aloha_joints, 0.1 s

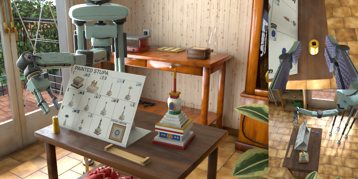R joints 14 95 84 39 132 99 -89, 925 -281 114, 48 43 -77, 66 -75 0, 46. Torso joints 578. Base. Camera 2326 -136 606, -94 15 -29, 17 99 -2
[0.242, 1.664, 1.469, 0.687, 2.297, 1.729, -1.548, 0.39, 0.578, 0.000, 0.000, 0.000]

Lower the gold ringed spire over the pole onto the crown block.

[0.238, 1.654, 1.472, 0.687, 2.300, 1.719, -1.550, 0.39, 0.578, 0.000, 0.000, 0.000]
